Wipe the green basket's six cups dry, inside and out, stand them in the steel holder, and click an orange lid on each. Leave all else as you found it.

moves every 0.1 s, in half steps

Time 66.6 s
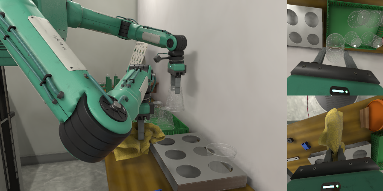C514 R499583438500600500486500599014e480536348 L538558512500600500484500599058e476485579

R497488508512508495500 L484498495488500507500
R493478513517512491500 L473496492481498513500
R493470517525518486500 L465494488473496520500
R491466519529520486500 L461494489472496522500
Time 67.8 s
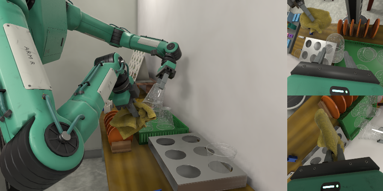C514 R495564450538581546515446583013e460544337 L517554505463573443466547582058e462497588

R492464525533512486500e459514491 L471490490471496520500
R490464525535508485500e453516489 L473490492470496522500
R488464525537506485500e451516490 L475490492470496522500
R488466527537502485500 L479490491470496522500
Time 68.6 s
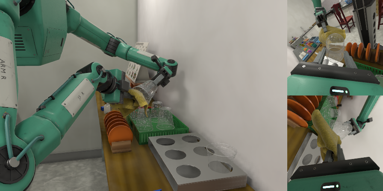C514 R491549463552539576504410544012e440550334 L508550502450525417444564553058e456509587

R484468529535492487500 L488488495470496522500
R486468527535492487500 L490488495469496520500
R488472527533492488500 L490490497471496520500e486546479
R503488536522494492500 L490492497479498516500e484544479
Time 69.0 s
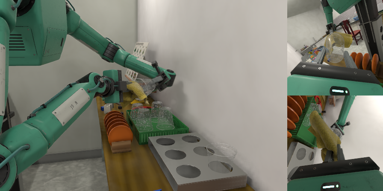C514 R489542469549514586493402520012e432554337 L506548502451498413432564536058e453518584

R517502547 L492494499487500511500e489530485
R526508552 L498496500492500505500
R528508550 L500498498
R525504546e537512545
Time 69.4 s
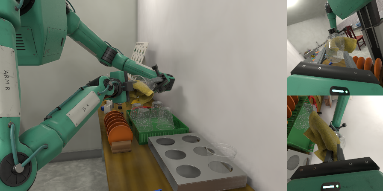C514 R494544480549511587492402517012e437558348 L506548502452489413429563532058e451522582

R521504543
R521504539
R519502539
R519502539
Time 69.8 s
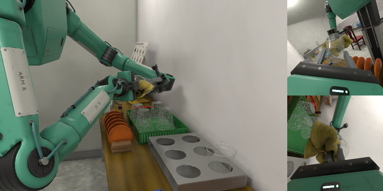C514 R499545489549511587492402517012e443560357 L506548502451490413429563532058e451522582

R519502537 L498498498505500508500
R514502527 L498498496523504540500e496512494
R507500516 L498496496542508577500e498512494
R502500506 L496496494551510593500e502504496
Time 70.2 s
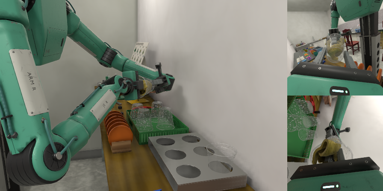C514 R503546496549511587492402517012e447562364 L506548502452490413419542540058e451523582

L498496496551510595500e502504496
L498498496551510595500e504502496
R498498498 L498498498553512594500e504500498
L498496498553512594500e504500498
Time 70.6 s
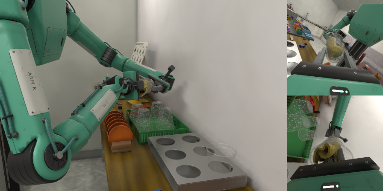C514 R503546497549511587492402517012e447562364 L506548502451490413426453547058e451523582

R498498496 L498498496551510595500
R493496486 L498498496551510595500
R486496475 L498498498549510589500
R477494458 L498496498530506556500
